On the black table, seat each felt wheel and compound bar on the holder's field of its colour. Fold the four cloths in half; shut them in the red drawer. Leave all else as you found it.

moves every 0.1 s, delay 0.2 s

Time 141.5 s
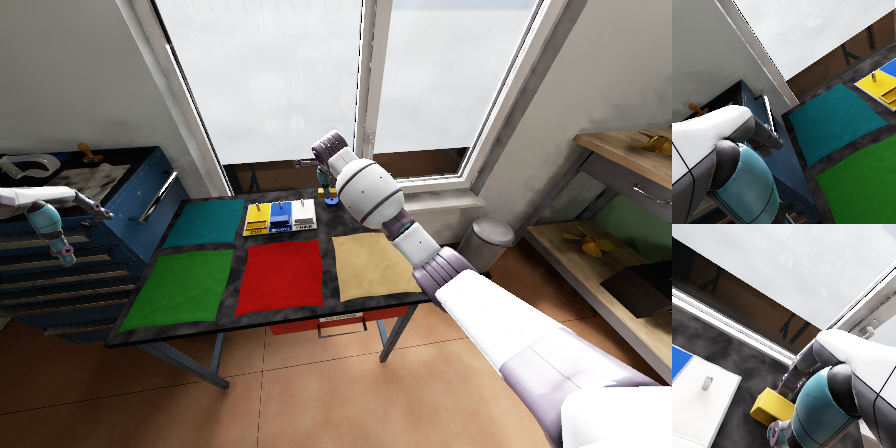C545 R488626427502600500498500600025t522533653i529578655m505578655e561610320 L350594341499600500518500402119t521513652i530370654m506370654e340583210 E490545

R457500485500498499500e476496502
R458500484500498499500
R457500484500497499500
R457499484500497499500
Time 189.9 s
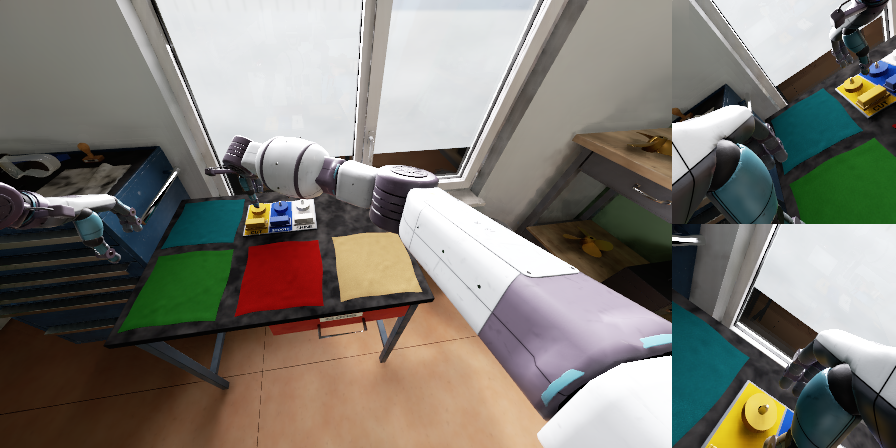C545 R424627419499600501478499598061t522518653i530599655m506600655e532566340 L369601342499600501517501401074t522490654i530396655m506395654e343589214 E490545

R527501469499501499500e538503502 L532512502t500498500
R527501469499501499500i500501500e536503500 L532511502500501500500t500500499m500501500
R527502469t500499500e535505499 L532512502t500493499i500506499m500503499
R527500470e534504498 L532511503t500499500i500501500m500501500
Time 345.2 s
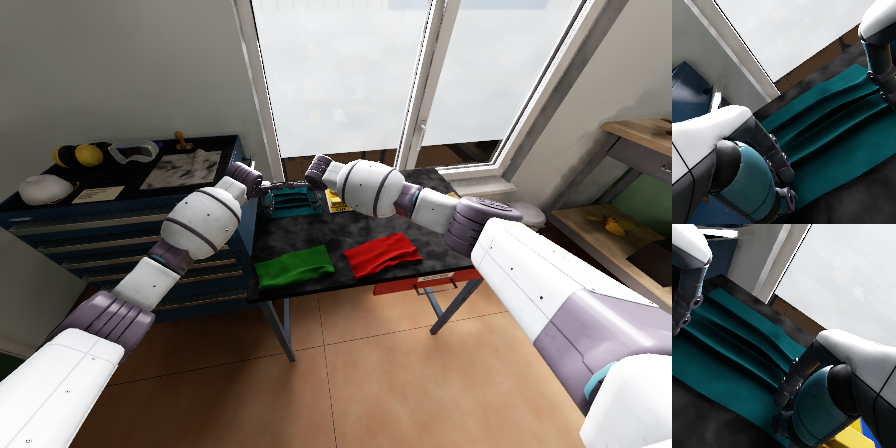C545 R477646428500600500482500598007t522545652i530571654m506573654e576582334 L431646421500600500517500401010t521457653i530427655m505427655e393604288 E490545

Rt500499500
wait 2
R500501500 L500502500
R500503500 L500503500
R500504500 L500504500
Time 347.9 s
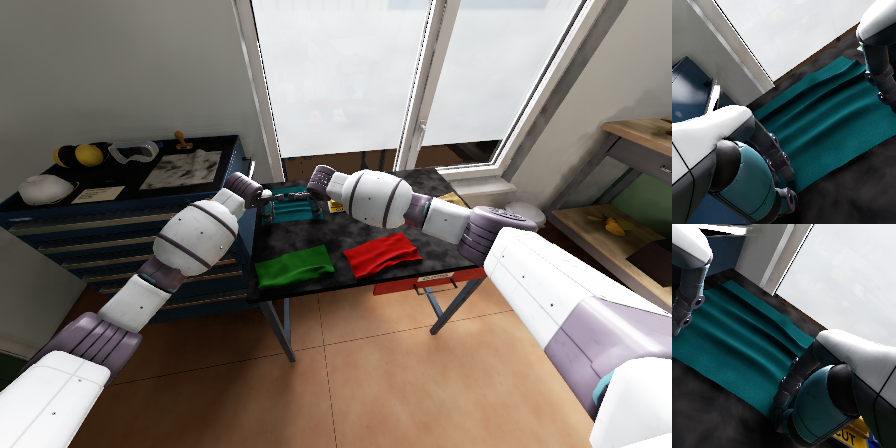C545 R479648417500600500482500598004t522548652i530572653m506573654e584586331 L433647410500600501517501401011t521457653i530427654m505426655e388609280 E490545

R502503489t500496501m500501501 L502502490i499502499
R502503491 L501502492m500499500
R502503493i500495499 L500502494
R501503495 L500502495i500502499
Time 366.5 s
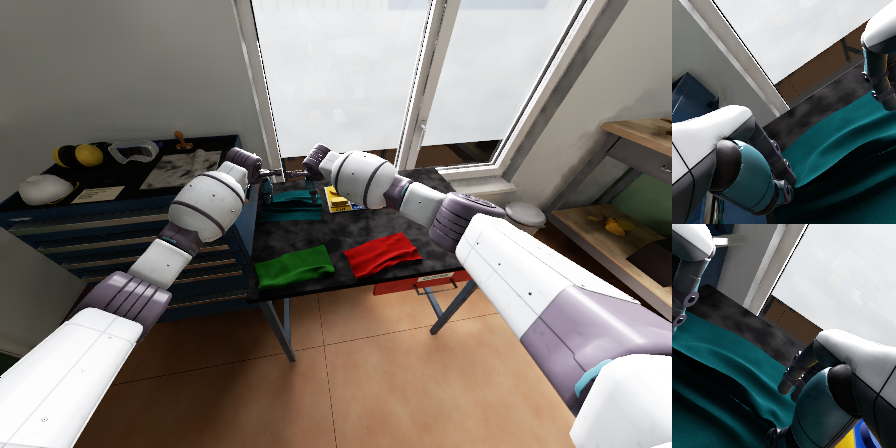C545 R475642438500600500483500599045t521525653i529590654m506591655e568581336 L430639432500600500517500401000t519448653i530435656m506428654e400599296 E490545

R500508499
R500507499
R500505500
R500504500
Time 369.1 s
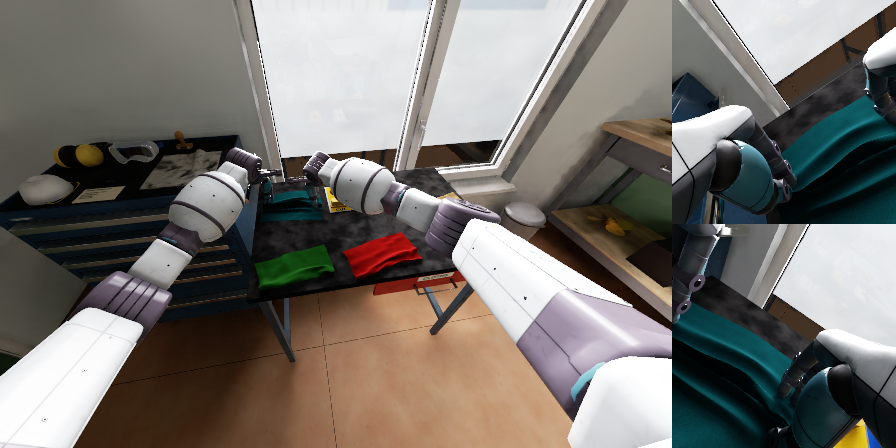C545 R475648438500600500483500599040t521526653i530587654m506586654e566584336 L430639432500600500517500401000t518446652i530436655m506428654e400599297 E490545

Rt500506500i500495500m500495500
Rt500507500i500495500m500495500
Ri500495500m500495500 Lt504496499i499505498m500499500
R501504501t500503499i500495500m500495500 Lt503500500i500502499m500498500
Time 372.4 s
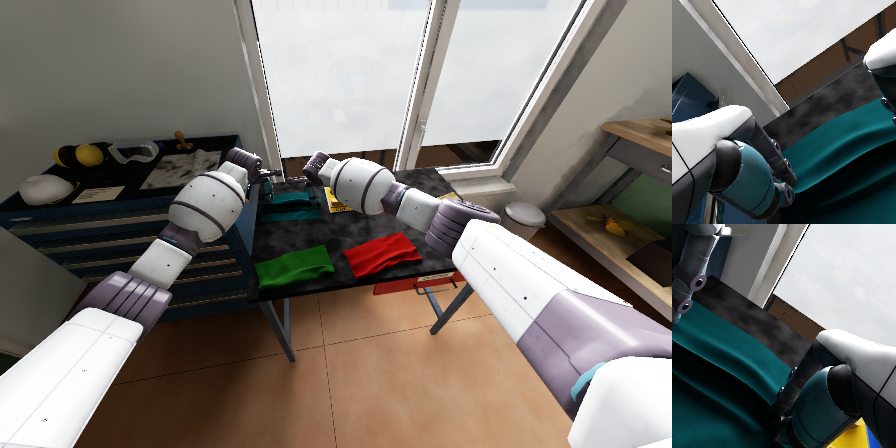C545 R475648438500600500483500599000t521539653i529558653m506559653e566584336 L430639432500600500517500401000t520451653i530435655m505432654e400599297 E490545

Lt500516500i499484499m500486500
Li499493499m500490501
Lm500495500
hold
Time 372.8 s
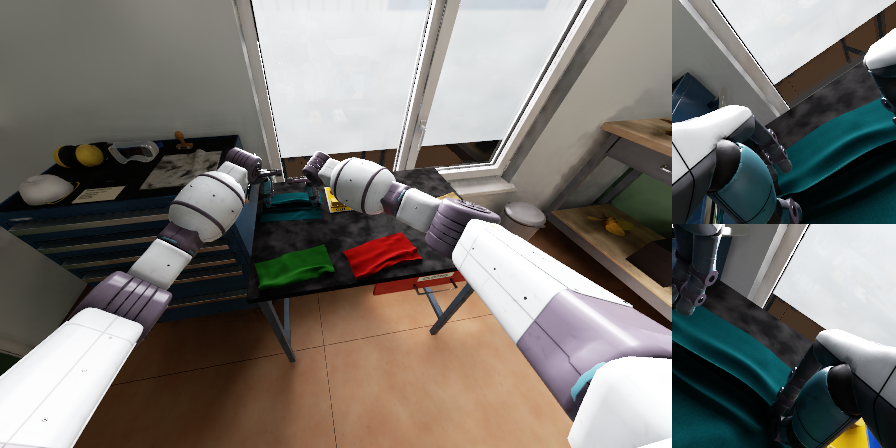C545 R475648438500600500483500599000t521539653i529558653m506559653e566584336 L430639432500600500517500401040t521473654i530412655m505413654e400599297 E490545

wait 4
L500502500
hold
L500502501
L500502501
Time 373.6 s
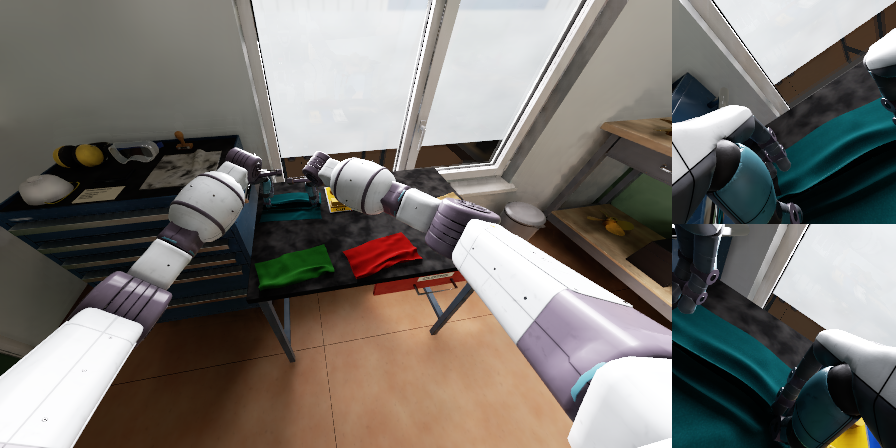C545 R475648438500600500483500599000t521539653i529558653m506559653e566584336 L430639432500600500517500401044t521474653i530410655m505409654e400599297 E490545

hold
L500503500
L500504500
L500505500
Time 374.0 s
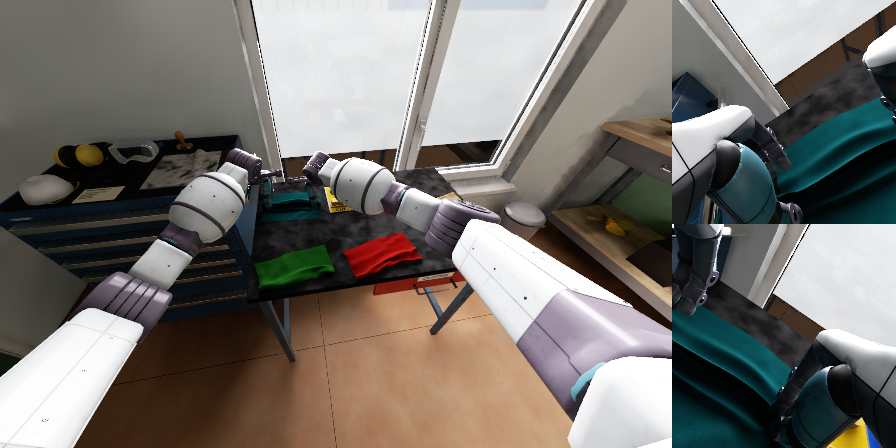C545 R475648438500600500483500599000t521539653i529558653m506559653e566584336 L430640432500600500517500401044t521474653i530410655m505409654e400599297 E490545

L499505500
L499505500
L499506500
L500507500
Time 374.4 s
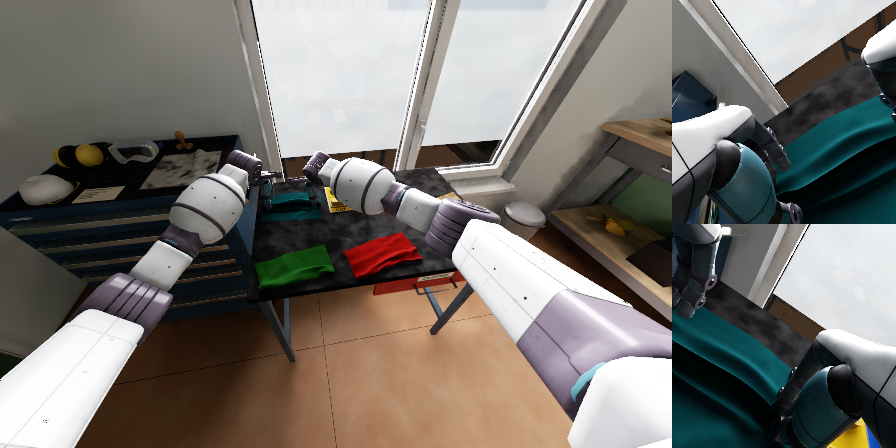C545 R475648438500600500483500599000t521539653i529558653m506559653e566584336 L430641432500600500517500401044t521474653i530410655m505409654e400600296 E490545

L500507500
L500507500
L500506500
L500505500
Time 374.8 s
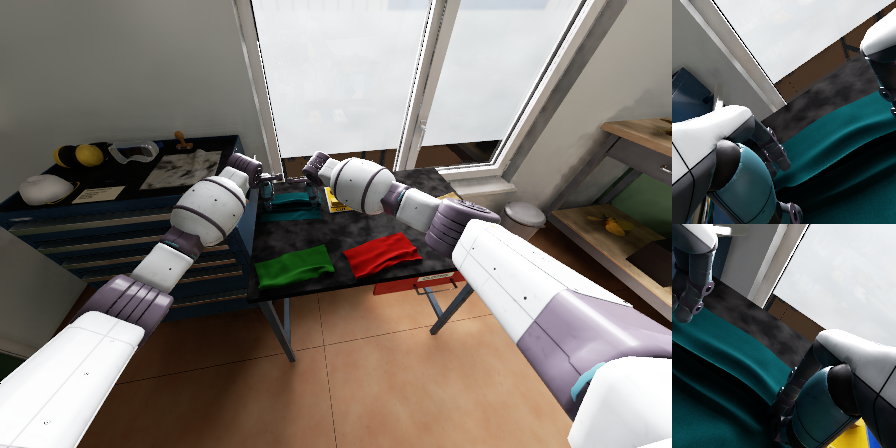C545 R475648438500600500483500599000t521539653i529558653m506559653e566584336 L429643431500600500517500401044t521474653i530410655m505409654e400601296 E490545

L499503500
L499503500
hold
hold
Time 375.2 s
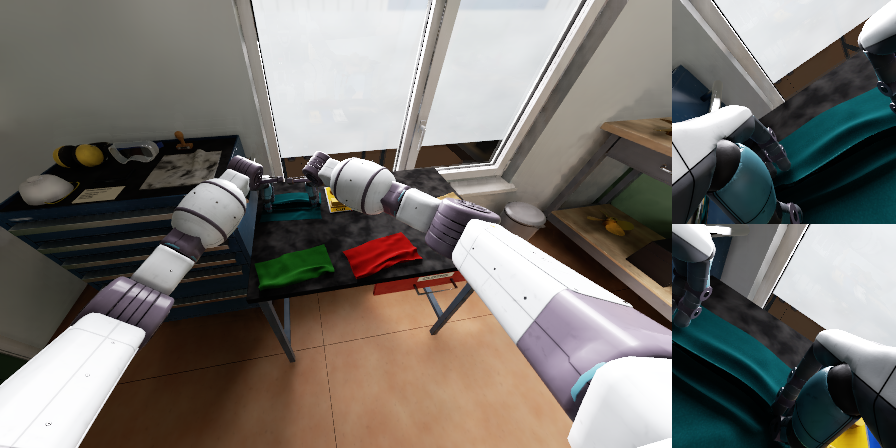C545 R475648438500600500483500599000t521539653i529558653m506559653e566584336 L429645431500600500517500401044t521474653i530410655m505409654e400601295 E490545

hold
hold
hold
L500501502
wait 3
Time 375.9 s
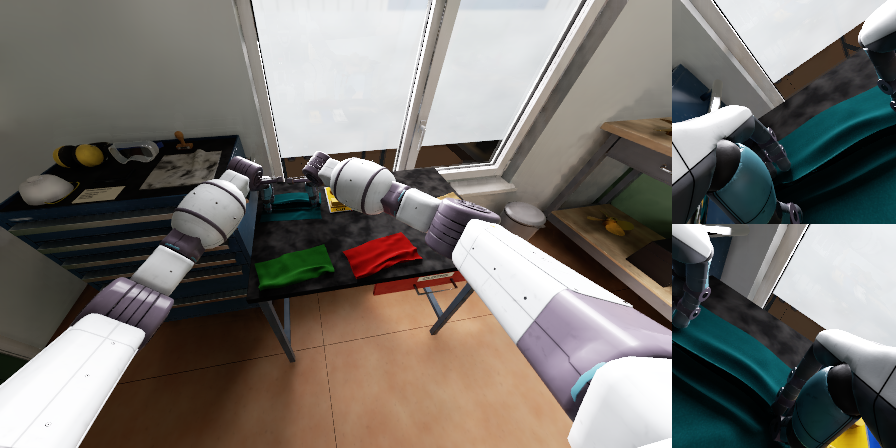C545 R475648438500600500483500599000t521539653i529558653m506559653e566584336 L429646431500600500517500401044t521474653i530410655m505409654e401601295 E490545

L500502500
L500504500
L500506501
L500507501
L500506501
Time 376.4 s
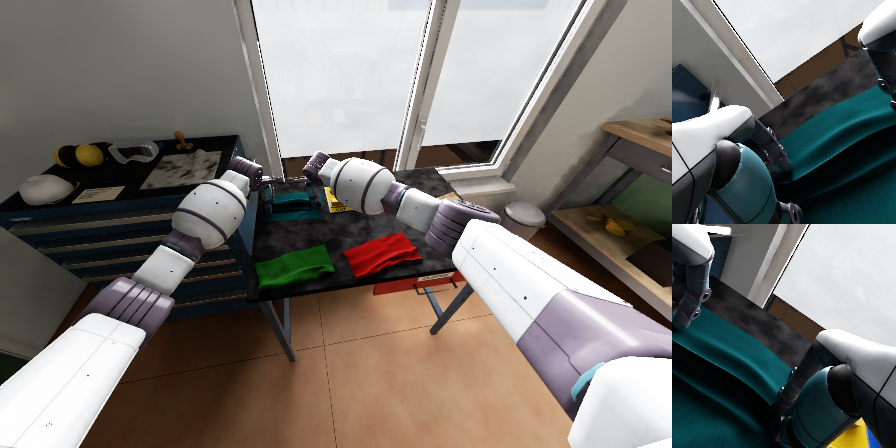C545 R475648438500600500483500599000t521539653i529558653m506559653e566584336 L429646431500600500517500401044t521474653i530410655m505409654e401602295 E490545

L500506500i500499500
Rt501509498 L500505500
hold
L500504500t501500500m501500501
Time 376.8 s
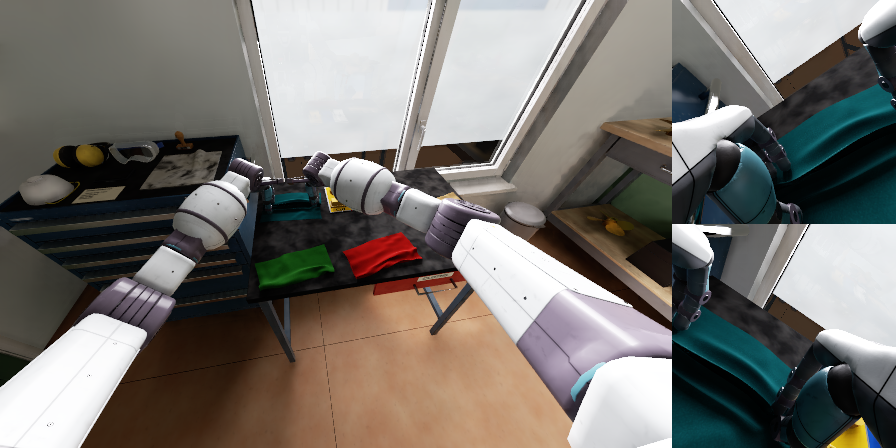C545 R475648438500600500483500599000t521539653i529559654m506559653e566584336 L429647432500600500517500401044t521474653i530410655m505410654e401602295 E490545

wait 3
Lt500496500i500504500m500504500
Lt500495500i500506500m500505500
L500503501
Lt500495500i500506500m500506500
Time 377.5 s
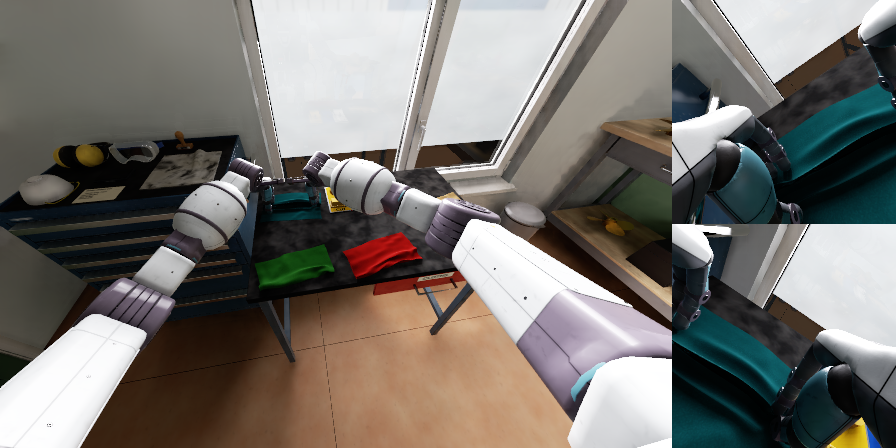C545 R475648438500600500483500599000t521539653i529559654m506559653e566584336 L429647431500600500517500401042t521473653i530412655m506410655e401602295 E490545

L500504500t500495500i500506500m500505500
Li500506500m500505500
L500504500t500496500i500506500m500506500
Lt500496500i500506500m500506500
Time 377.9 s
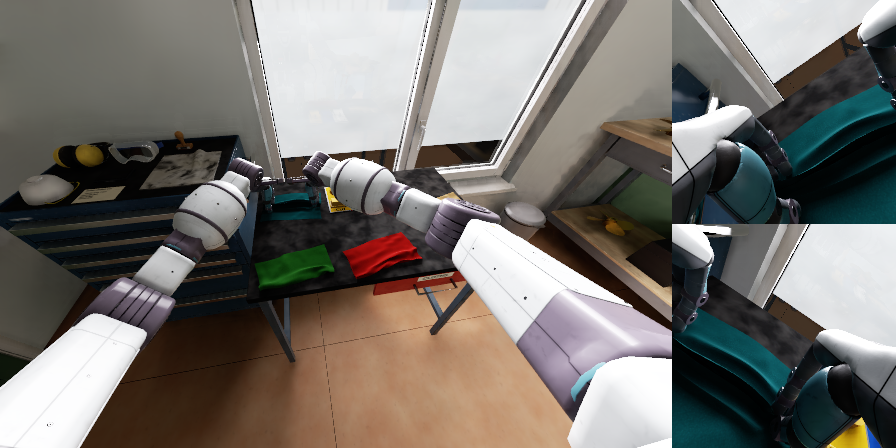C545 R475648438500600500483500599000t521539653i529559654m506559653e566584336 L429647431500600500517500401031t521468653i530419655m506416655e401602295 E490545

Lt500496500i500506500m500506500
Lt500495500i500507500m500506500
Lt500495500i500507500m500501500
Lt500495500i500507499m500500499
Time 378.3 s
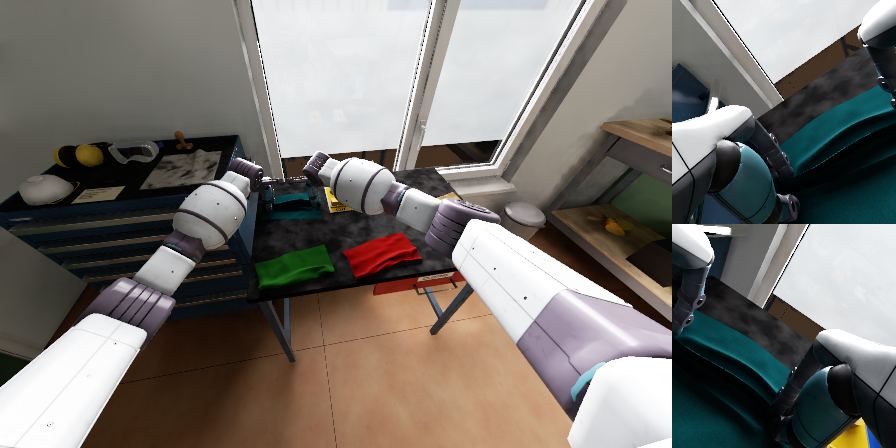C545 R475648438500600500483500599000t521539653i529559654m506559653e566584336 L429647432500600500517500401021t522464653i530426655m506420655e401602295 E490545

Lt500495500i500508499
Lt500495500i500504499
Lt500495500
Lt500494500
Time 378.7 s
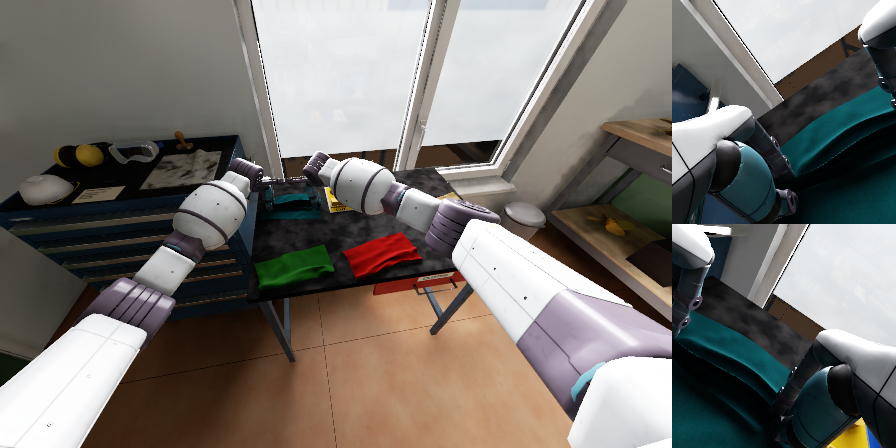C545 R475648438500600500483500599000t521539653i529559654m506559653e566584336 L429647432500600501517501401012t522458654i530431656m506421654e401602295 E490545

Lt500493499
Lt500493499
Lt500494498i500506499m500502500
L499503501t500490496i500509497m500503499
Lt501486495i500511496m500505499
L500504501
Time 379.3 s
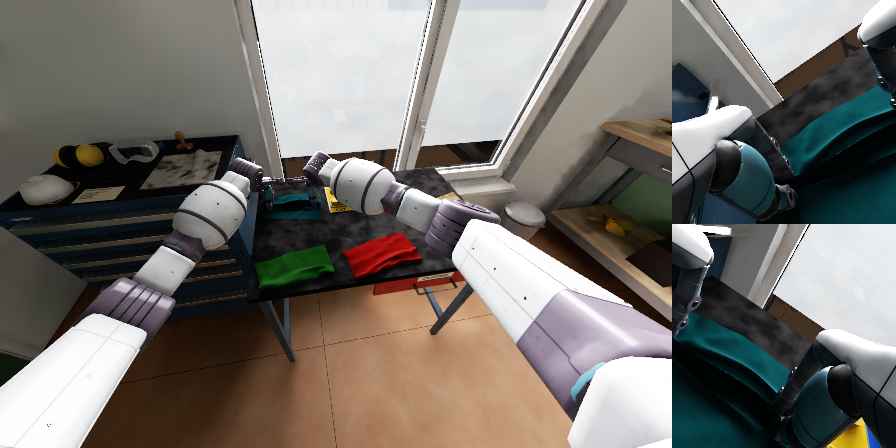C545 R475648438500600500483500599000t521539653i529559654m506559653e566584336 L429647431500600500517500401008t522454654i530431655m506421654e401602295 E490545

hold
hold
hold
hold
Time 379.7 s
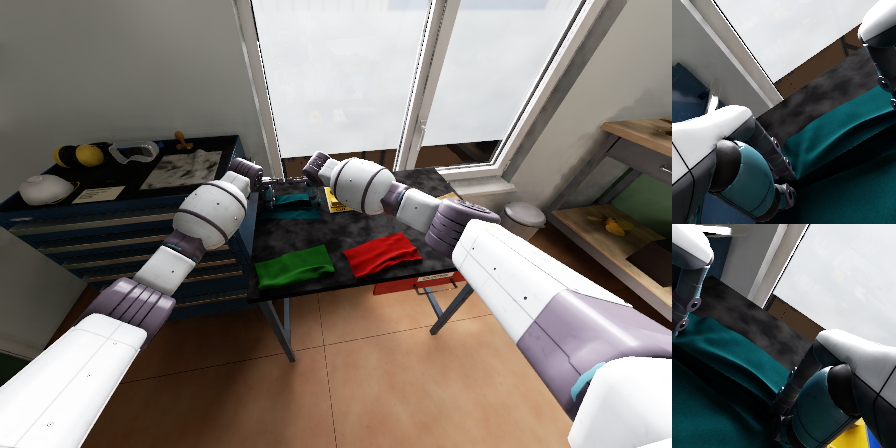C545 R475648438500600500483500599000t521539653i529559654m506559653e566584336 L429647431500600500517500401003t522452653i530433655m506426653e401602295 E490545

hold
hold
L500504500
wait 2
R501503501 L500503501
R501501501 L500501501
R501498501 L500499501
R501494501 L500496501
R500489501i500495498 L500492501
R500486501500499500500 L500488500
R500485501 L500487501
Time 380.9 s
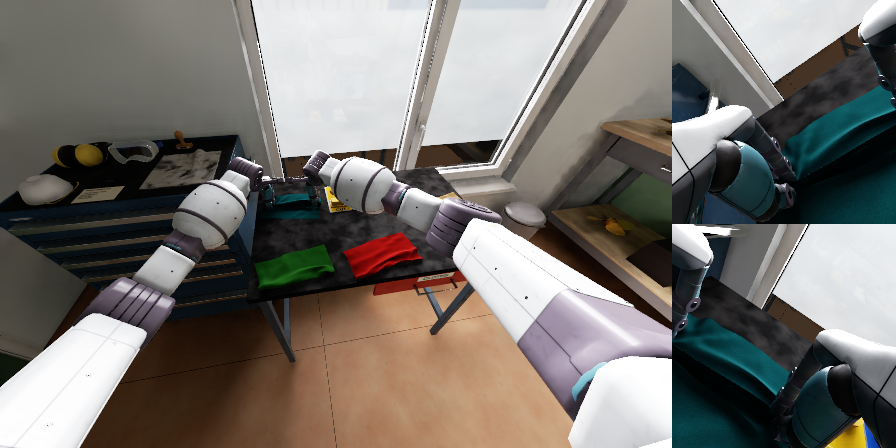C545 R475647438500600500483500599000t521539653i529559654m506559653e567584335 L429646431500600500517500401002t521452653i530433655m506426653e401602295 E490545

R500485501 L500488501
R500485502 L501489502
R500485503 L500489503
R500486504 L500489504
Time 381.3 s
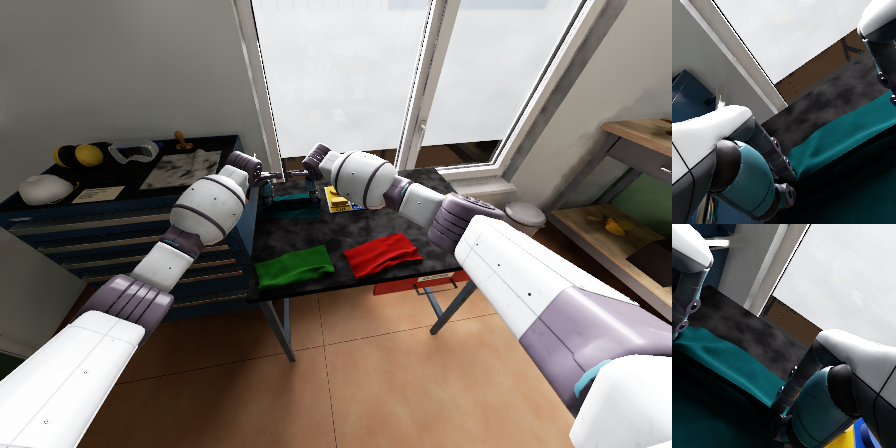C545 R475641438500600500482500598000t521539653i529559654m506559653e567581336 L429641432500600500517500401002t521452653i530433655m506426653e401600296 E490545

R500486505 L500489504
R500486506e497489504 L500489504
R499486506e497489504 L499488504
R499486505 L499488504
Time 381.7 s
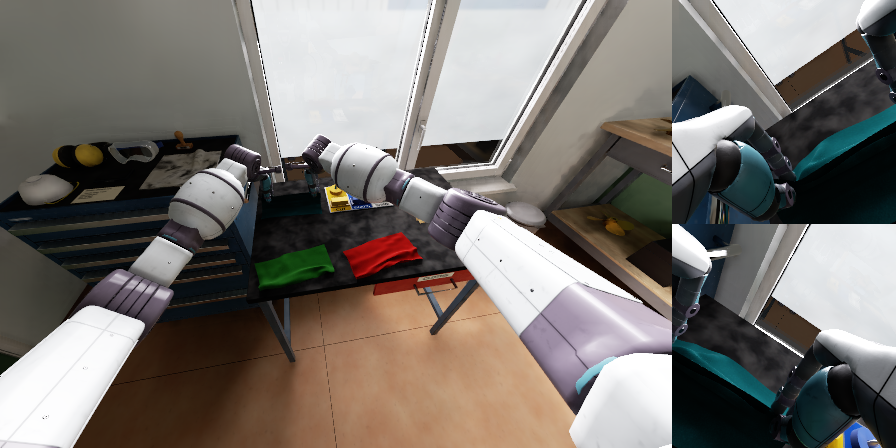C545 R475635440500600500482500598000t521539653i529559654m506559653e567579337 L430637433500600500517500401002t521452653i530433655m506426653e401598298 E490545

R499488504 L500490504
R500487505 L500491504
R500490505 L500492503
R501495503 L500495502
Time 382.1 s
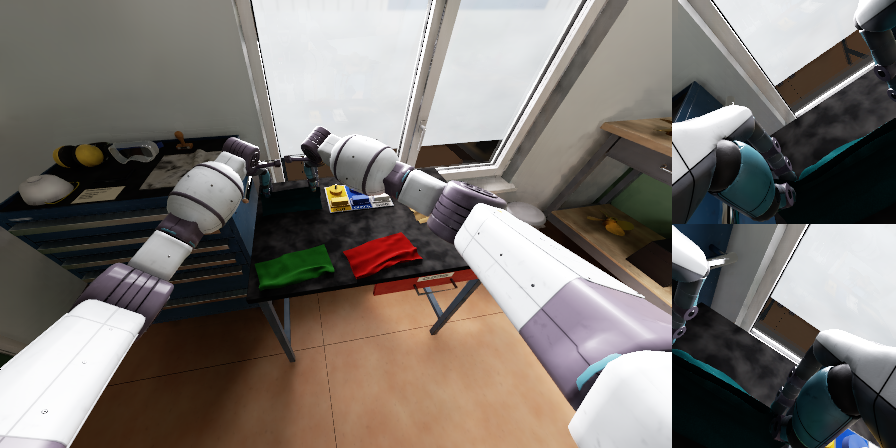C545 R475629442500600500482500598000t521539653i529559654m506559653e566575339 L429632435500600500517500401002t521452653i530433655m506426653e401595300 E490545

R500497501
L500499501
hold
hold
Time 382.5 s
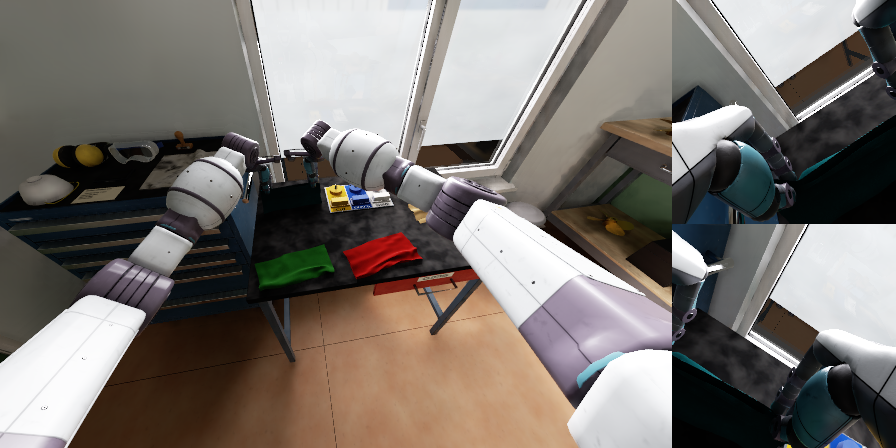C545 R475626444500600500482500598000t521539653i529559654m506559653e565574339 L429629436500600500517500401002t521452653i530433655m506426653e402594301 E490545

hold
hold
L499500499
hold
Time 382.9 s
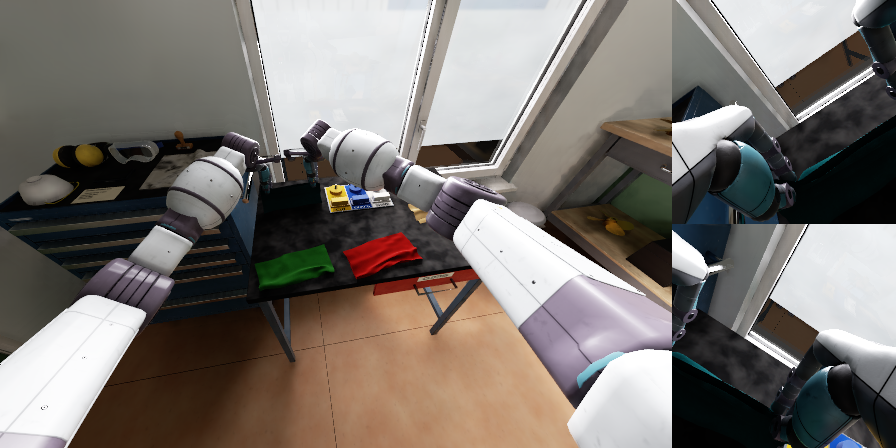C545 R475626444500600500482500598000t521539653i529559654m506559653e565574339 L429629436500600500517500401002t521452653i530433655m506426653e402594301 E490545

hold
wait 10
R500498501 L500498500
R500496501 L500496500
R500493502 L500493501
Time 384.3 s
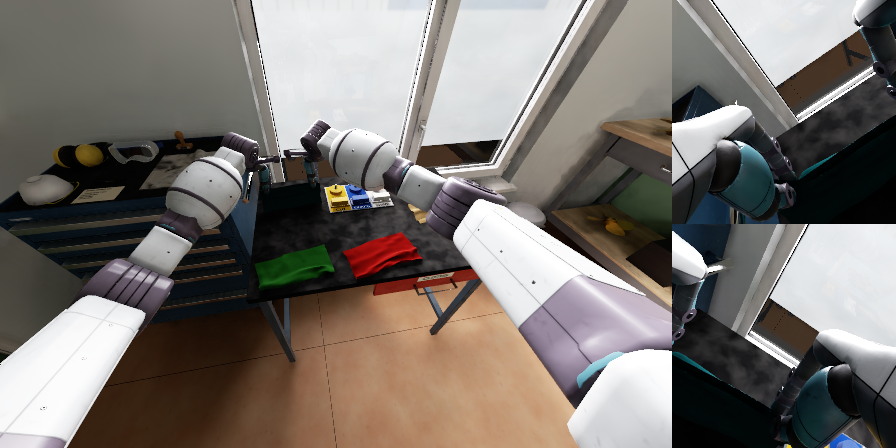C545 R475626443500600500482500598000t521539653i529559654m506559653e565574339 L429629435500600500517500401002t521452653i530433655m506426653e402594300 E490545

R500492501 L500491502
R501496496 L501488501500499501500
R502503489 L501489497
R503508485 L502496492
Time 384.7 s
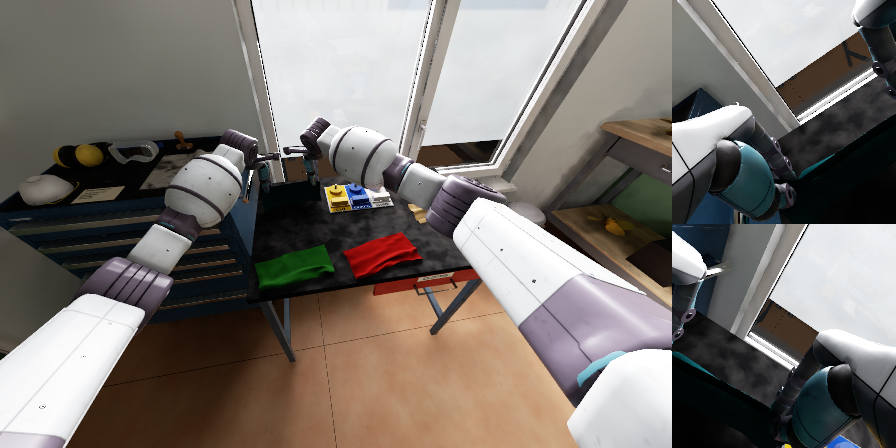C545 R475624444500600500482500598000t521539653i529559654m506559653e565573340 L429627436500600500517500401002t521452653i530433655m506426653e402593301 E490545

R503508484 L502505487
R502507483e513504497 L503509484
R503506483 L502509482
R503504482 L503506482e487509487
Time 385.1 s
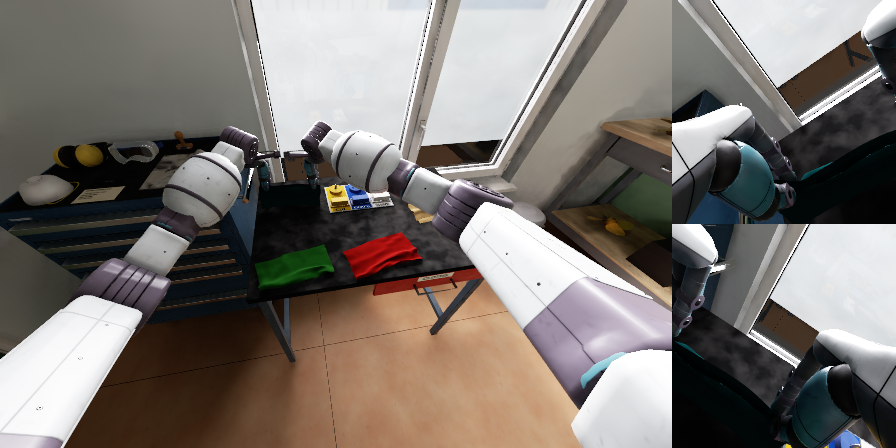C545 R475626439500600500482500598000t521539653i529559654m506559653e569575338 L430625433499600500518500402002t521452653i530433655m506426653e400594300 E490545

R503505482 L504506481
R503505482 L503504481
R503504483 L503504482
R504505483 L503506482
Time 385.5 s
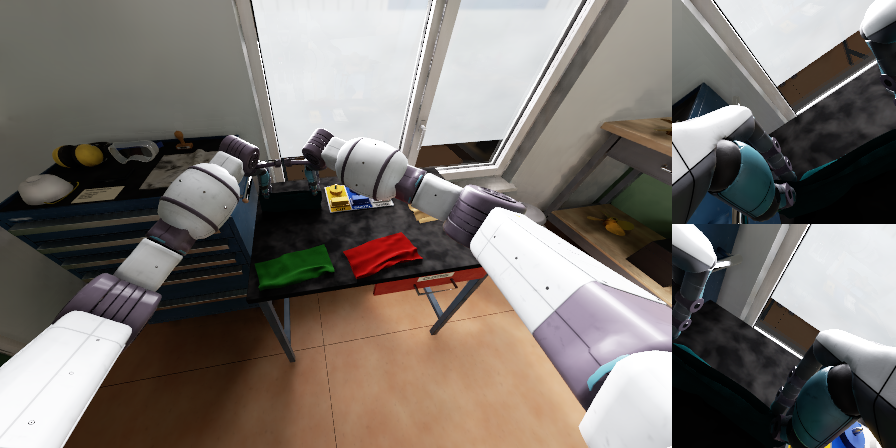C545 R477628431500600500482500598000t521539653i529559654m506559653e576577337 L431628426499600500518501402002t521452653i530433655m506426653e396598294 E490545

R503506483 L503506482
R502507482e510503496 L503507482
R503507483 L503507482
R503507483 L503507482
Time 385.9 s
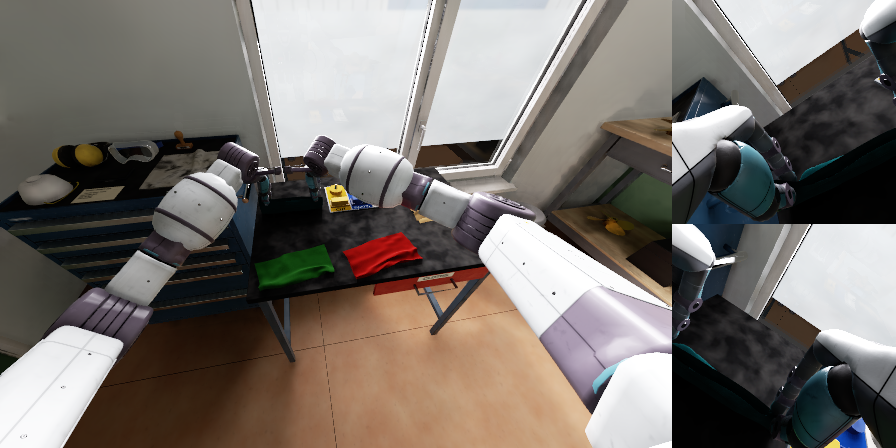C545 R478630424500600501482499598000t521539653i529559654m506559653e580580334 L432630418499600500518501402002t521452653i530433655m506426653e392602289 E490545

R503509483 L503509482
R503509483 L503508483
R503509484 L503509483
R502510484 L503509483
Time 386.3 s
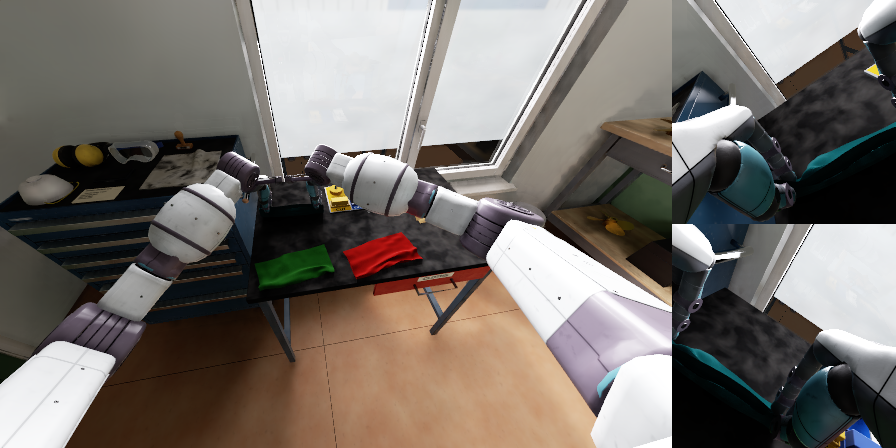C545 R479633417500600500482499598000t521539653i529559654m506559653e585582332 L434633411499600500518501402002t521452653i530433655m506426653e390606283 E490545

R502510485 L503510483
R503511485e507504496 L503509484
R503510485e507503496 L503510484
R503511485e507505495 L503510484
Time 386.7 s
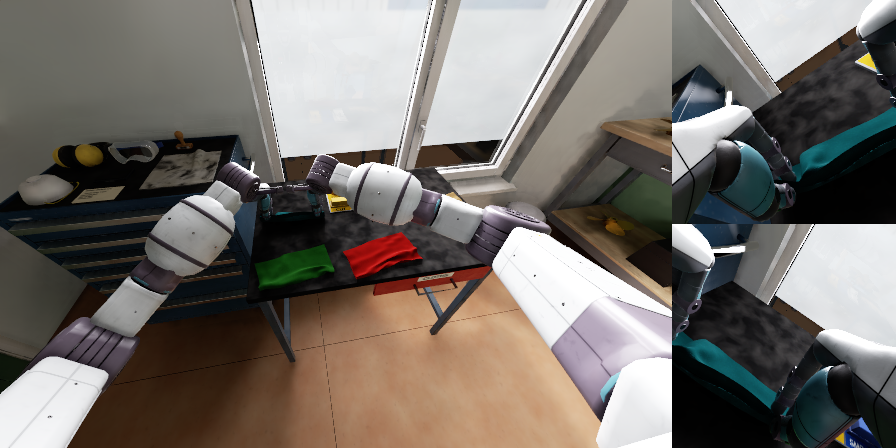C545 R480637411500600500482500598000t521539653i529559654m506559653e588585330 L435636404499600500518501402002t521452653i530433655m506426653e387610278 E490545

R502511485e506506495 L503512484
R503512486 L503512485
R503511486 L503512486
R502510488 L502510487
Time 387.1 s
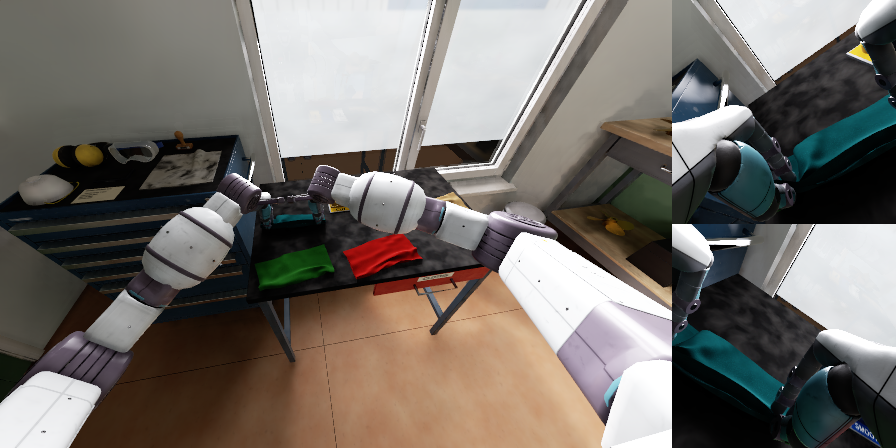C545 R481641404500600500482500598000t521539653i529559654m506559653e591587328 L436641397499600500518500402002t521452653i530433655m506426653e385613273 E490545

R502508490 L501508489
R501505493 L501505493
R501503496 L501504496
R500502499
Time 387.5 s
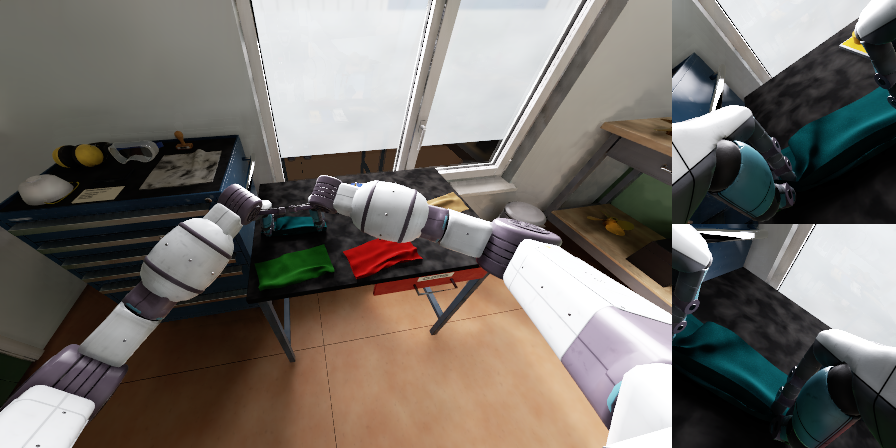C545 R482645399500600500482500598000t521539653i529559654m506559653e594590326 L437645392499600500518500402002t521452653i530433655m506426653e384616268 E490545

R500501500
hold
hold
hold
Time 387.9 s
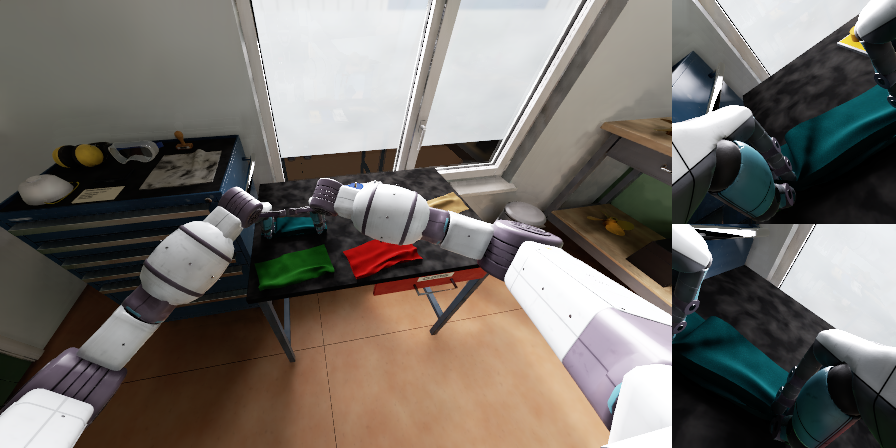C545 R483646398500600500482500598000t521539653i529559654m506559653e594590325 L437646391499600500518500402002t521452653i530433655m506426653e384616267 E490545

R500500499t501507498i500498499m500501500 L500500499t501491497i499507497m500499499
R500500498t500500499i501511502m500511501 L500500497t500502499i499496499m500495500e496498499
R500500497t500493501i500520502m500525503 L500500497t500514500i499485500m500490501
R500499496t500489501i500523501m500520501 L500499497t500519501i500481501m500490502
R501499497m500513499 L501499497t500517501i500484500m500493501
R501500497i500510499m500507499 L501499497t500508500
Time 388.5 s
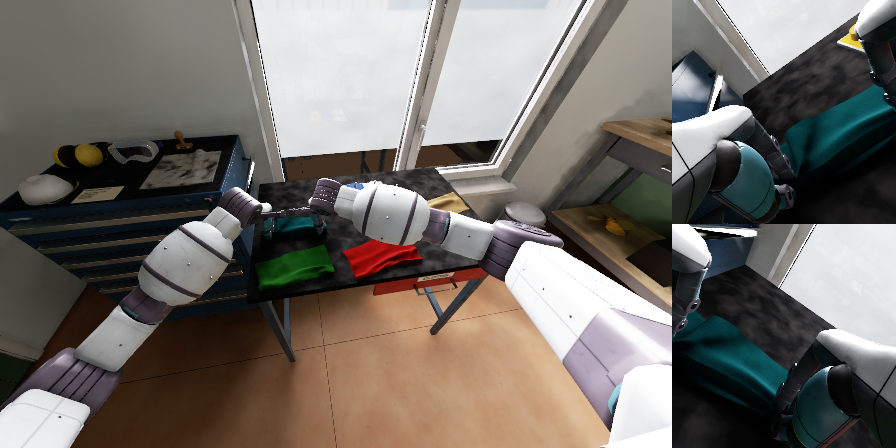C545 R483646398500600500482500598009t521539652i530568655m506569655e595591325 L437646390499600500518500402009t521454652i530429654m506421653e383615267 E490545

R501500497 L501500497i500498500
R500500497 L501500497
R501500497 L501500497
R501500497 L501500497
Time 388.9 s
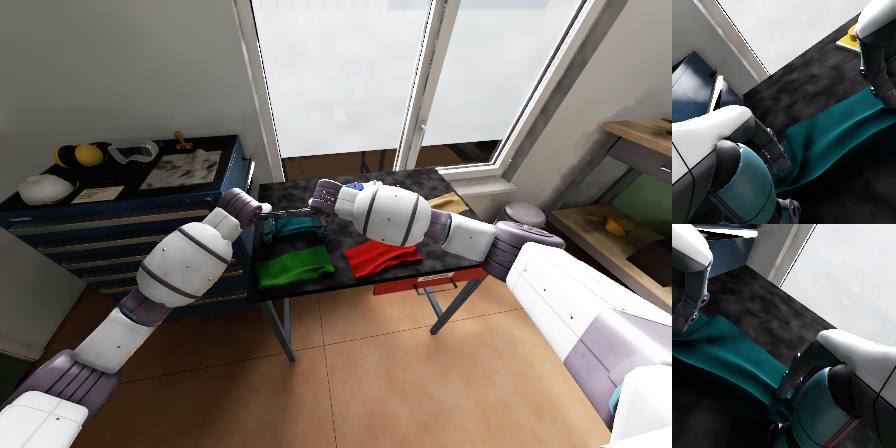C545 R483646396500600500482500598035t521530653i530585655m506585654e595591324 L438645389499600500518500402036t521470653i530413654m506414655e383616266 E490545

R501500497 L500500497
R500500497t500499500i500502500m500502500 L500500497t500502501i500499500m500498500
R501499496t500498500 L501500496i500498500
R501499495i500502500m500502500 L501499494t500502500
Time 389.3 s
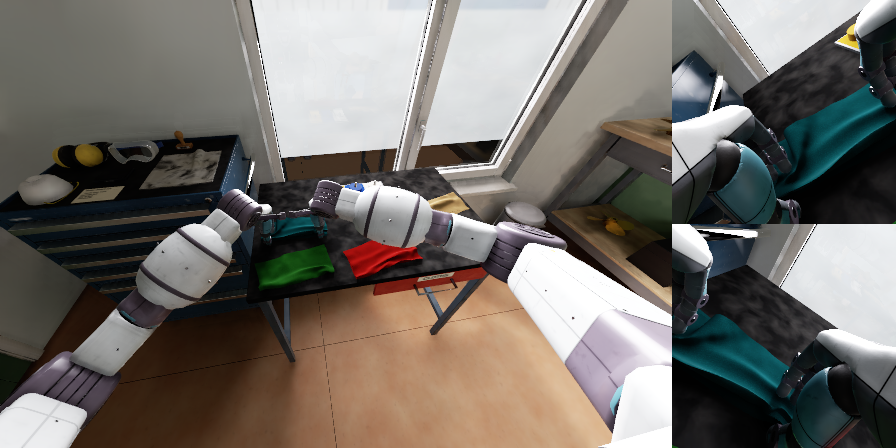C545 R483646395500600500482500598036t521529653i530586654m506586655e596591324 L438645387499600500518500402036t521470653i530413655m506414655e382616266 E490545

R501499493 L501499493
R501499492 L501499492
R502498491e504497500 L502499490
R502497490 L502497488
